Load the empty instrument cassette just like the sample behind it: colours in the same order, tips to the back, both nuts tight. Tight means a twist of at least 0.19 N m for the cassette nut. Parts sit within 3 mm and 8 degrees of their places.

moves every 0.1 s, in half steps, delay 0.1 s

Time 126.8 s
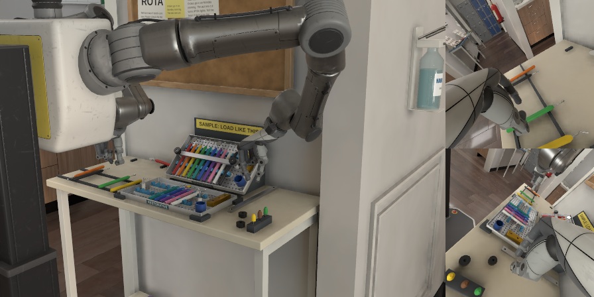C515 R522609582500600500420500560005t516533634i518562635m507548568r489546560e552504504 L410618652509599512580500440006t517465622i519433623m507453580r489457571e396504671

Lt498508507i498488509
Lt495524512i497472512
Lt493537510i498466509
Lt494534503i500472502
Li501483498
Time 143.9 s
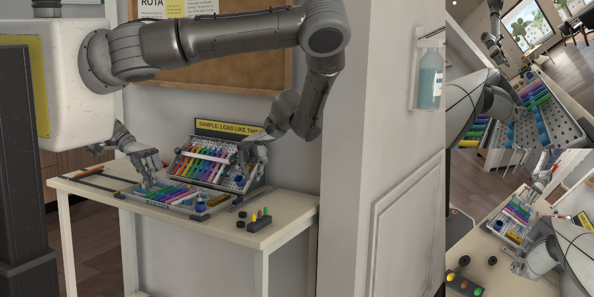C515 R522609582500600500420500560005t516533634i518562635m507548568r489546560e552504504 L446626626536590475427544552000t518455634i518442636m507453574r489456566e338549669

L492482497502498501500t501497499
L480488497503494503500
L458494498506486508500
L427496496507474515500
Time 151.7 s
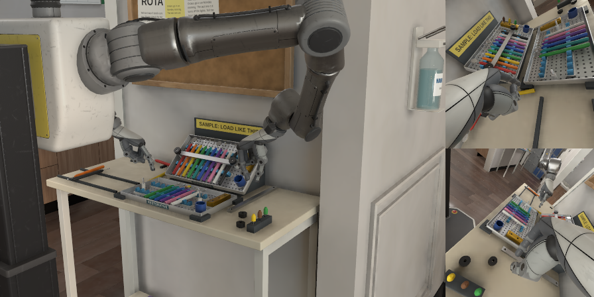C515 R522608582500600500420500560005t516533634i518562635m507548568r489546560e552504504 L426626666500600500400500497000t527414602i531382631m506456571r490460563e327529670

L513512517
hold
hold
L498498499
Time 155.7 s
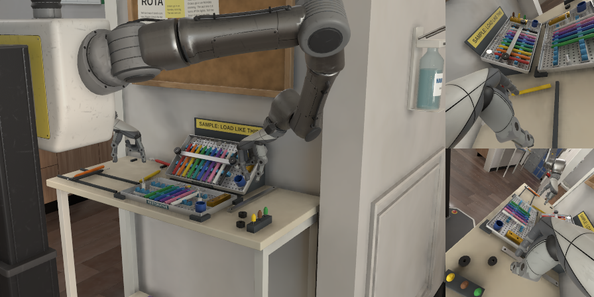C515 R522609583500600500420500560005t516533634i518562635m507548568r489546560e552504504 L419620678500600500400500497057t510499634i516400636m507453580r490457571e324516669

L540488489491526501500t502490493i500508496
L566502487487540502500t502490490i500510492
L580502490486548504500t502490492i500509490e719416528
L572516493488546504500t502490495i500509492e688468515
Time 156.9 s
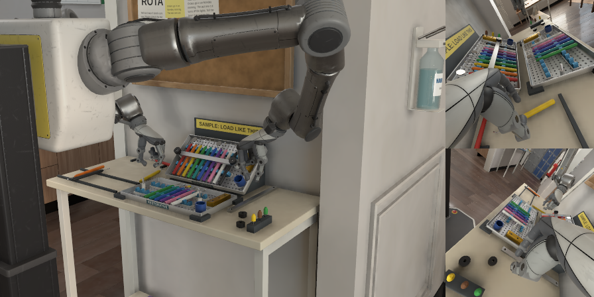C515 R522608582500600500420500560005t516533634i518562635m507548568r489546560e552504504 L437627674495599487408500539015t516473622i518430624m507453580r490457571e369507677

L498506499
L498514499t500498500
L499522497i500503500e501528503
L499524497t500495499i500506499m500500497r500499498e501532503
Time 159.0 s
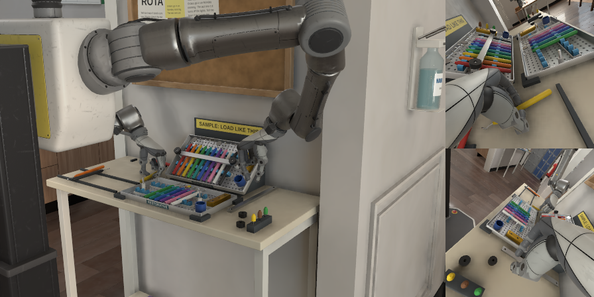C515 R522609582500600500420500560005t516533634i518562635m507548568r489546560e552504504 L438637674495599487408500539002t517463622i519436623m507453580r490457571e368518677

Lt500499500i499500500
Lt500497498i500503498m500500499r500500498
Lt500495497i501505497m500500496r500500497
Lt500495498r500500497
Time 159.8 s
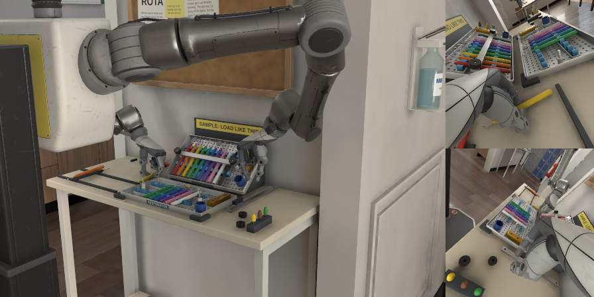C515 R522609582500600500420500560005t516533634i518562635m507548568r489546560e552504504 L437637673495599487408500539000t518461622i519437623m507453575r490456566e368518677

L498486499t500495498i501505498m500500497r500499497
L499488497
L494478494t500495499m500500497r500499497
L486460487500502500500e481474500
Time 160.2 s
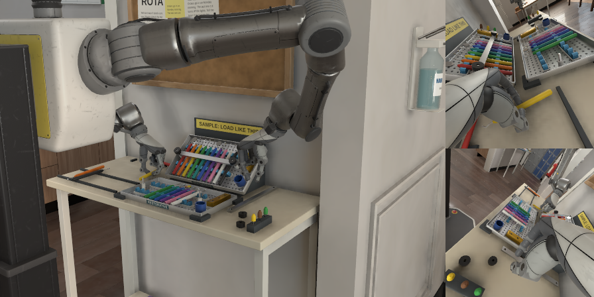C515 R522608582500600500420500560005t516533634i518562635m507548568r489546560e552504504 L438634673495599487408500539000t518461622i519437623m507453571r490456563e368516677

L454462461500510500500t500495498m500499497r499499498e454472499
L417480429500520500500
L391494411498526499500
L389498412497528501500e422498492
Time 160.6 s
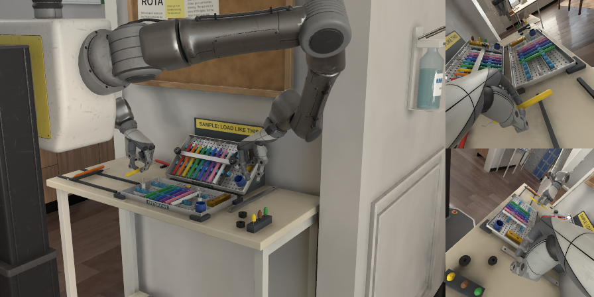C515 R522609582500600500420500560005t516533634i518562635m507548568r489546560e552504504 L426629663494599489412500547000t518461622i519437623m507452568r489454561e358511677

L412504435497524501500e437510493
L446512466497514501500
L477512486497506501500
Lt500495499r500499499
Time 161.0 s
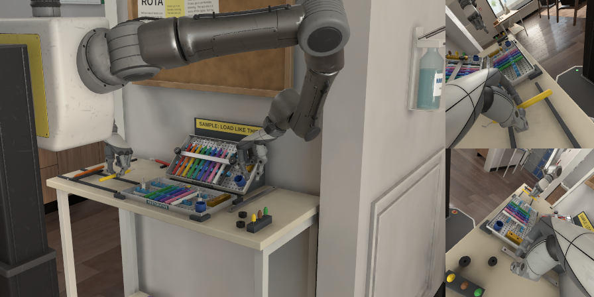C515 R521608582500600500420500560005t516533634i518562635m507548568r489546560e552504504 L411630653492599489419500559000t518461622i519437623m507452568r489454561e345511675

L499500497
hold
hold
hold
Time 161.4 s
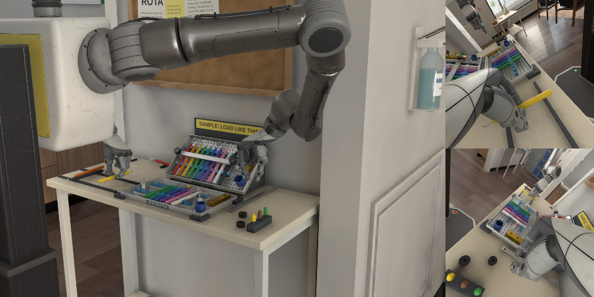C515 R522608582500600500420500560005t516533634i518562635m507548568r489546560e552504504 L411630652492599489419500559000t518461622i519437623m507452568r489453560e345512675

L498502499
L498506499e494514500
L498508499500498500500
L497508501
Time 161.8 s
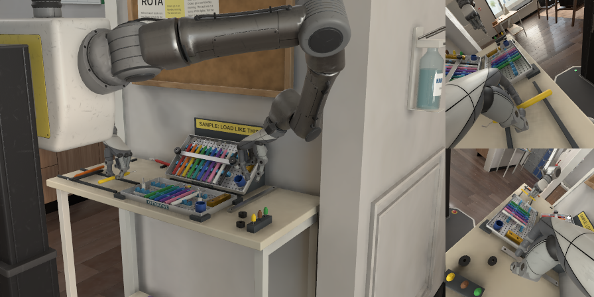C515 R522609583500600500420500560005t516533634i518562635m507548568r489546560e552504504 L410631652492599489419500559000t518461622i519437623m507452568r489453560e344513675

L499510502
L498514499
L499514497t500495498
L499508497t500495498
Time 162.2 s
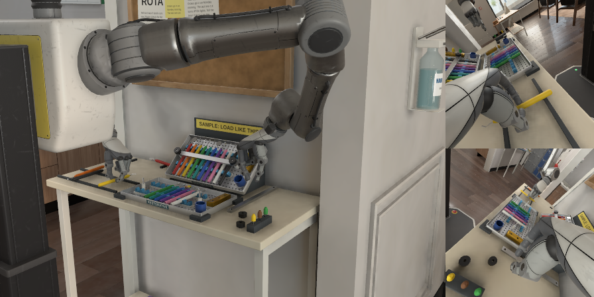C515 R522608582500600500420500560005t516533634i518562635m507548568r489546560e552504504 L410634653492599489419500558000t518461622i519437623m507452568r489453560e344516675

L499504497t500495498
Lt500495498
Lt500495499
Lt500495499
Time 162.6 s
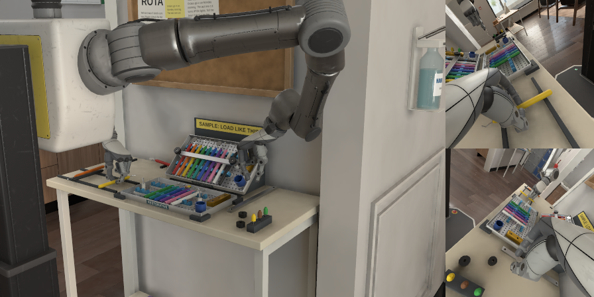C515 R522608582500600500420500560005t516533634i518562635m507548568r489546560e552504504 L410635653492599489419500558000t518461622i519437623m507452568r489453560e344517676

Lt500497499i501504499
Lt500499499i500501499
Lt500500499i500499500
Lt500501500
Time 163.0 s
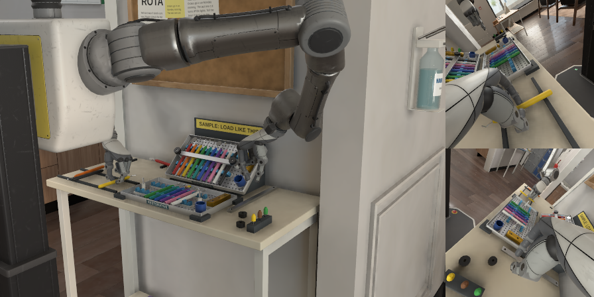C515 R522608582500600500420500560005t516533634i518562635m507548568r489546560e552504504 L410635653492599489419500558001t518462622i519437623m507452568r489453560e344517676

Li500499500
Lt500501500i500499500
Lt500502500i500498500
hold
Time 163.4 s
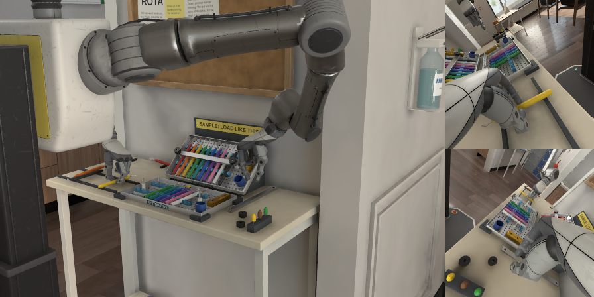C515 R522608583500600500420500560005t516533634i518562635m507548568r489546560e552504504 L410635653492599489419500558004t517463622i519435623m507452568r489453560e344517676

L498496499m500501502r500501502
L498486499t500501500i499499500m500501506r500502506
L498470499t500501500m500502508r501502508
L501442498m500501508r501502507e479464495
L501420498m500500506r500501505e470458489
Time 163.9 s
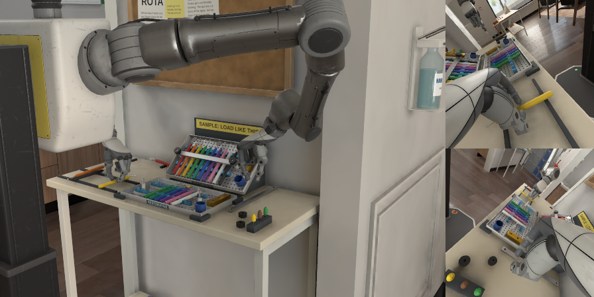C515 R522608583500600500420500560005t516533634i518562635m507548568r489546560e552504504 L410632653492599489419500558005t517465622i518433623m507453574r489456565e344514675

L498430499m500500502e472462490
L496454499m500499502r500500502e479478493
L498478499
hold
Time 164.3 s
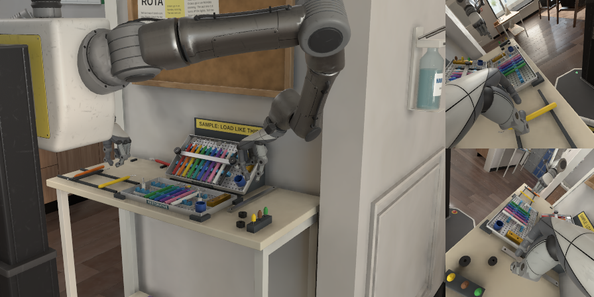C515 R522608582500600500420500560005t516533634i518562635m507548568r489546560e552504504 L410619653492599489419500558005t517465622i518433623m507454579r489457571e337507673

hold
hold
L499498497i500500501
Lt499504504i499495505
Lt496516511i497481512
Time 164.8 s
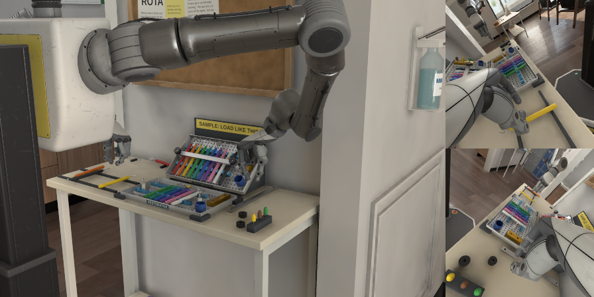C515 R522608583500600500420500560005t516533634i518562635m507548568r489546560e552504504 L410619653492599489419500558006t517465622i518433624m507453580r489457571e337507673

Lt494532513i498466511
Lt494537507i499463504
Lt495529500i501476499
Li501489498
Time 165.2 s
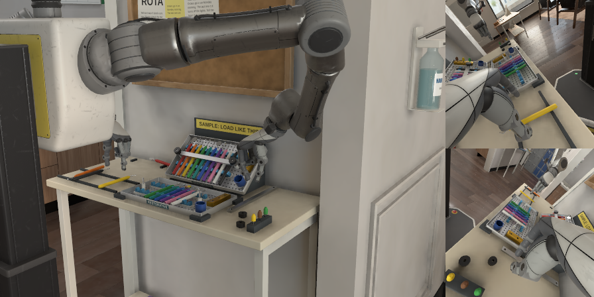C515 R522608583500600500420500560005t516533634i518562635m507548568r489546560e552504504 L410618653492599489419500558053t511495636i516398636m507453580r489457571e337507673

hold
hold
L498486499t500498500i500502500
L498474499t501495500i500505501e489488496
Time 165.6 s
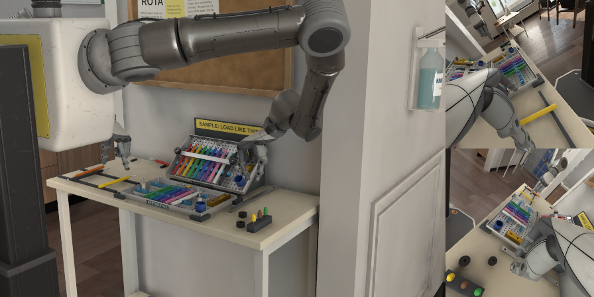C515 R522608583500600500420500560005t516533634i518562635m507548568r489546560e552504504 L410618653492599489419500558073t509510633i516388634m507453580r489457571e337507673

L499460497t501492500i499508501e486488493
L499456497t502491500i500509500e482488492
L498468499499500497500t502490500i500511500
L496486499496500492500t502490500i500510500
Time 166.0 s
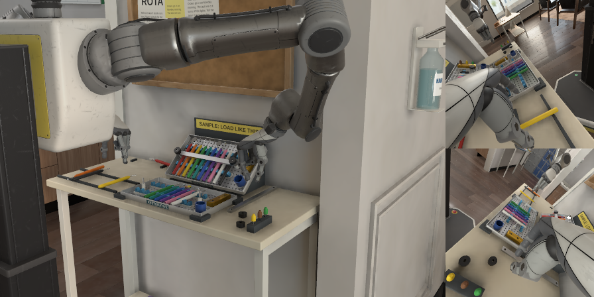C515 R522608583500600500420500560005t516533634i518562635m507548568r489546560e552504504 L410612653492599489419500558060t510501634i516397635m507453580r489457571e333504671

L494496498493500483500t502489500i500510500
L492500499492500476500t502489500i500510500
L490500499491500471500t502489500i500511500
L490504499489500471500t502489500i500511500
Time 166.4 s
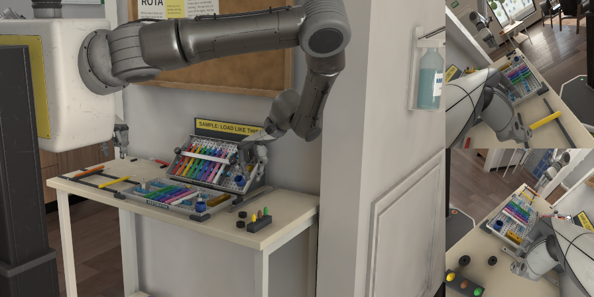C515 R522609583500600500420500560005t516533634i518562635m507548568r489546560e552504504 L410610653502599485419511558040t512488634i516410635m507453580r489457571e326508669

L490518499490498469500t501491500i500511500
L490538499490498469500t501493501i500511500
L490560499491498471500t501494501i500511500
L492574497492496476500t501493500i500505500
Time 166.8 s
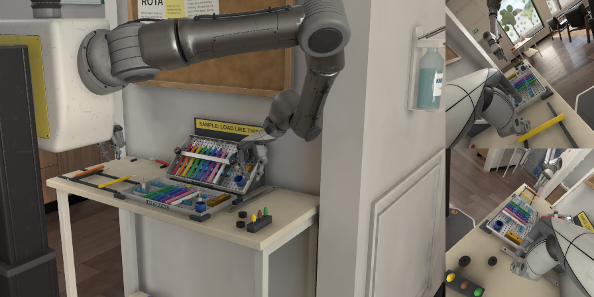C515 R522608582500600500420500560005t516533634i518562635m507548568r489546560e552504504 L409613652523595478424532556022t514476634i516424635m507453580r489457571e317519666

L494562498495496483500t501497500i500505500
L497538497499498491500t501496500
L499514496t501496500
L499504497t500498499i500503499
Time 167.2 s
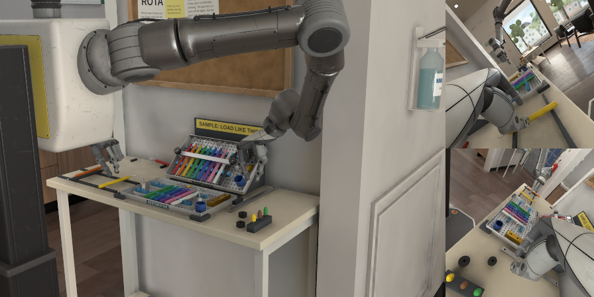C515 R522608583500600500420500560005t516533634i518562635m507548568r489546560e552504504 L409625652535590474428544553013t515471634i516431636m507453580r489457571e315532664

L501498498500500500500t501491497i502510497m500500498r500500498
Lt500501500i500501500m500500501r500500501
Lt500495499i500504499m500500499r500500499
L499500497t500489497i501509497m500500497r500499497
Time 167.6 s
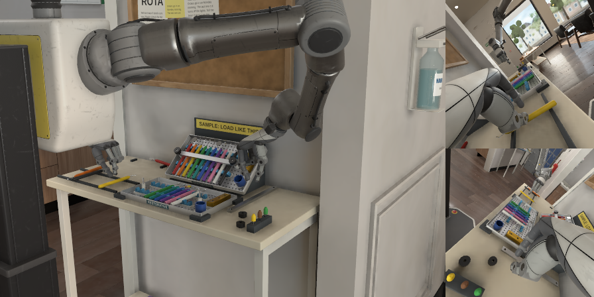C515 R522608583500600500420500560005t516533634i518562635m507548568r489546560e552504504 L409626652535590474428544553003t516464633i518438634m507453579r489457570e315532664

L499508497t501484496i502514495r500500497
L501516498500502500500t499505502i499492502m500500502r500500502
L501522498m500500502
L501524498m500500502
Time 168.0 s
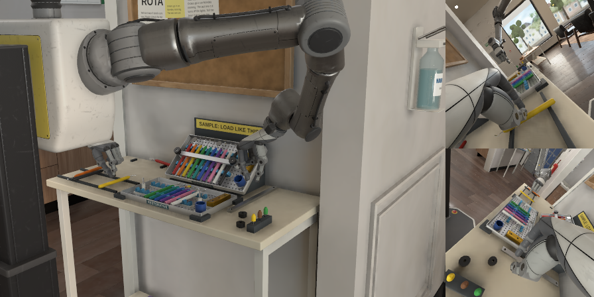C515 R522608582500600500420500560005t516533634i518562635m507548568r489546560e552504504 L409628652535590474428544554000t517457632i518443632m507453577r489456569e316534664

L498520499m499500501r500500501
L499512497
L499506497
hold
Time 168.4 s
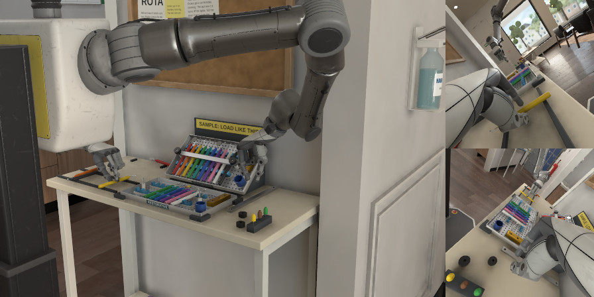C515 R522608583500600500420500560005t516533634i518562635m507548568r489546560e552504504 L409632652535590473428544554007t516466634i517432635m506453580r489456571e317537664

hold
Lt500500501i500501500
Lt500497500i500504500
Lt500497500
Lt501496500i500504500
Li500504500
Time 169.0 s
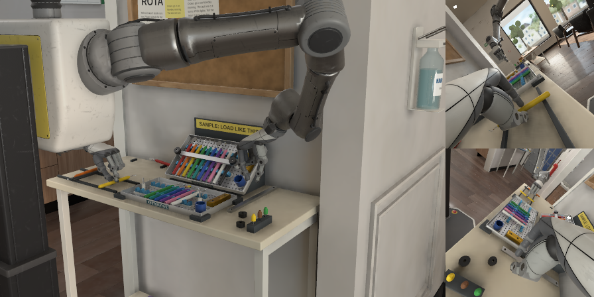C515 R522608583500600500420500560005t516533634i518562635m507548568r489546560e552504504 L409632652535590473428544554002t516462634i517435635m506453580r489456571e318537664

Lt500499500i500502500
Lt500496498i501506498m500500498r500500498
Lt501491497i502510496m501500496r500500497
L498498499t501490497i502510496r500500497
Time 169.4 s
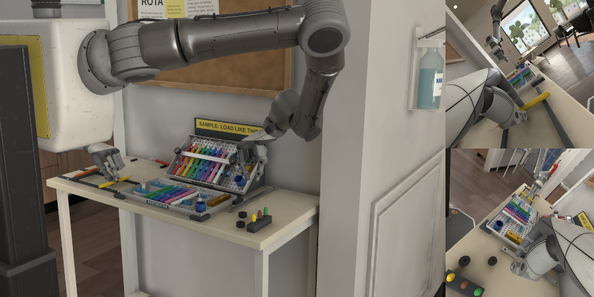C515 R522608583500600500420500560005t516533634i518562635m507548568r489546560e552504504 L409632652535590473428544554000t517461634i517437636m506453580r489456571e318537664

L498490499t501489497i502510497m500500497r500500497
L501478498t500490497i501510497m500500497r500500497
L504452495t501490497m500500497r500500497
L508432490t501490497m500500497r500500497
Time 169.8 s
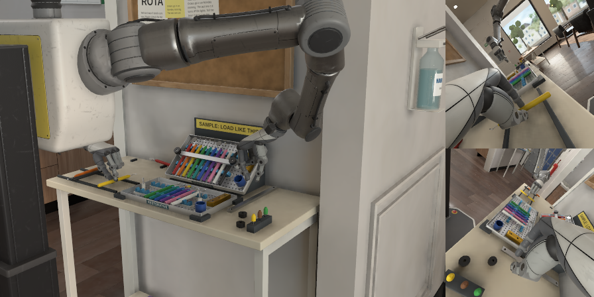C515 R522608583500600500420500560005t516533634i518562635m507548568r489546560e552504504 L409630652535590474428544554000t517460634i518438635m507453575r489456567e317536664

L526430480t501490497m500500497r500499497
L549444464500498500500t501490497m500500497r500499497
L575466448t501489497m500500497r500499497
L592486437t501489497m500500497r500499498
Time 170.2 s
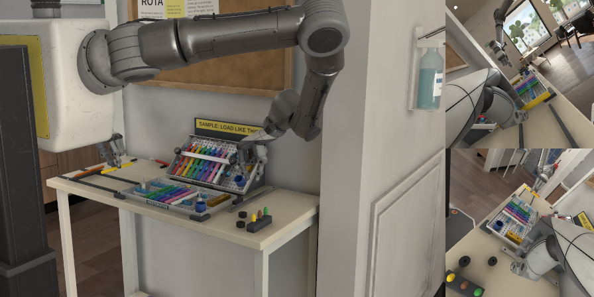C515 R522608582500600500420500560005t516533634i518562635m507548568r489546560e552504504 L414618648535590474428543554000t517461634i517438635m507452571r489455563e316529665

L601502429501498498500t501489497m500499497
L599512429t501490496r500498499
L589532434500496500500t501490496
L572548445t501490496
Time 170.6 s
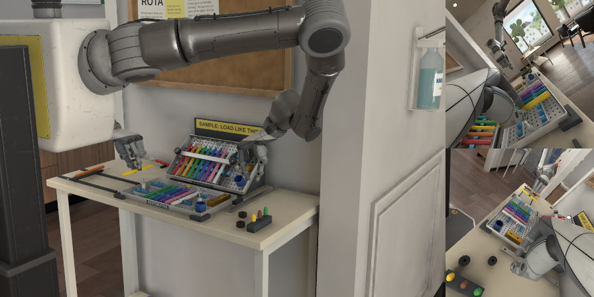C515 R522609583500600500420500560005t516533634i518562635m507548568r489546560e552504504 L434617635535590474427543553000t517460634i517438635m507452568r489454561e328537669

L547548463t501490497
L524532481t501490497
L507516492t501490497
Lt501490497
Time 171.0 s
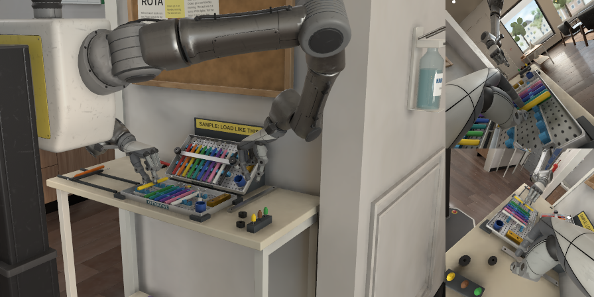C515 R522609583500600500420500560005t516533634i518562635m507548568r489546560e552504504 L446626627535590475426543552000t517460634i517438635m507451568r489453560e338549669

Lt501490497
Lt501490497
L498500499501500498500t501490497
L498502499t501490497
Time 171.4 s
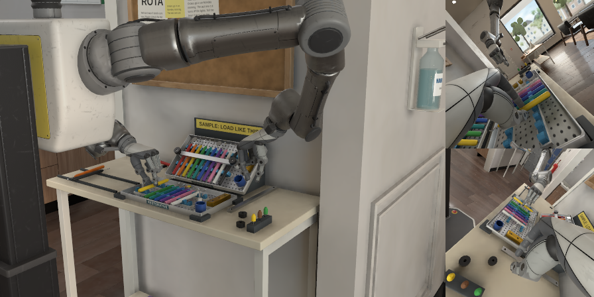C515 R522608582500600500420500560005t516533634i518562635m507548568r489546560e552504504 L446627626535590475426543552000t517460634i517438635m507451568r489453560e338550669

L497504501t501490497
L497506501499502497500t501490497
L498508499t501490497
L498512499t501490497
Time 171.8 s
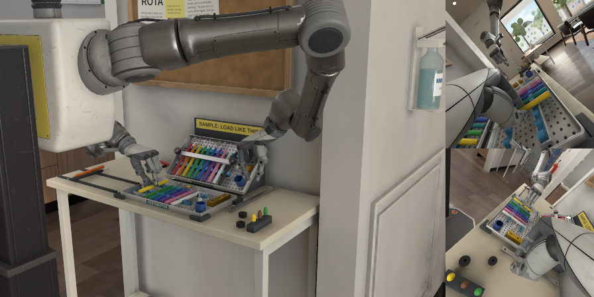C515 R522608582500600500420500560005t516533634i518562635m507548568r489546560e552504504 L446628627536590475427544552000t517460634i517438635m507451568r489453560e337551669

L498514499t501490497
L498510499t501490497
L499506497t501490497
Lt501490497
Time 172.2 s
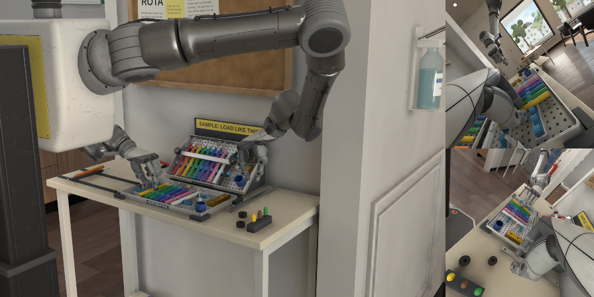C515 R522608582500600500420500560005t516533634i518562635m507548568r489546560e552504504 L446630627537589474428545552000t517460634i517438635m507451568r489453560e338553668

Lt501490497
L498500499t501490497
Lt501490497
Lt499505500i501500500
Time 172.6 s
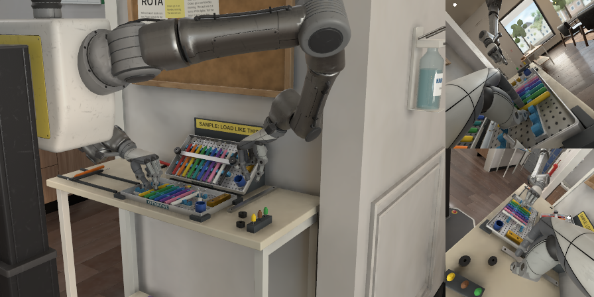C515 R522608582500600500420500560005t516533634i518562635m507548568r489546560e552504504 L446631627537589474428545552000t517460634i517438635m507451568r489453560e338554668

Lt499504500i500501500
L498498499t500503499i500501500
Lt500503500i500501500
Lt500501500
hold
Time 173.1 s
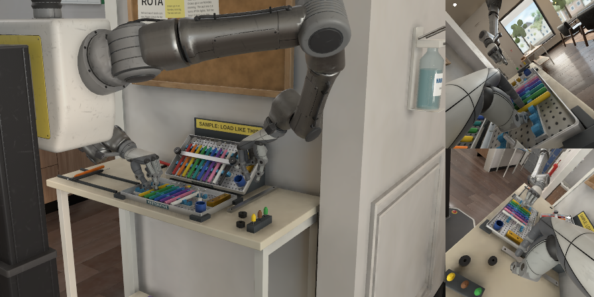C515 R522608582500600500420500560005t516533634i518562635m507548568r489546560e552504504 L446631627537589474428545552005t516465633i517437636m507451568r489453560e338554668

Lt500499500
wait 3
L498488499
L496474499
L496452501500504500500
L492438506500512500500t500501501
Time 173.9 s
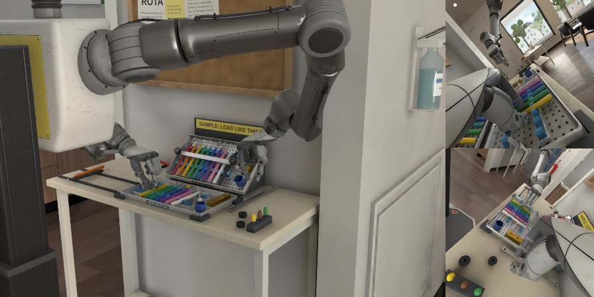C515 R522609583500600500420500560005t516533634i518562635m507548568r489546560e552504504 L446628627537589474428545553004t516464634i518438636m507451568r489453560e337552668

L480446516500532500500
L467466527500552500500e567414534
L455486537500572500500
L448496545499584502500
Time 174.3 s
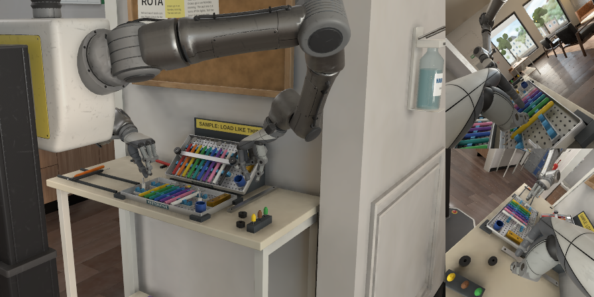C515 R522608582500600500420500560005t516533634i518562635m507548568r489546560e552504504 L441618630530589466444545570005t516465635i518438636m507451567r489453560e343537674

L442498550501590504500
L440498549501594504500
L442498545501594504500
L442498543501594504500e619488493
